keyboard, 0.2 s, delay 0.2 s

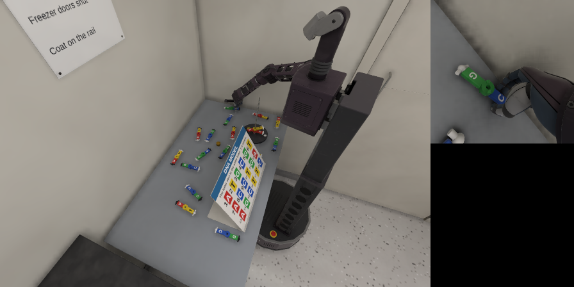R 113 979 1192, 0 100 0, 16 0 99, 30, tips 13 18 104, 20 61 105, 5 60 106, -9 34 56, -18 32 50. Base. Camera 1752, -3 76 65, 100 5 0

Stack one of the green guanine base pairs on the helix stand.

> x10 thumb 0 5 0 index -1 -5 0 middle 0 -6 0
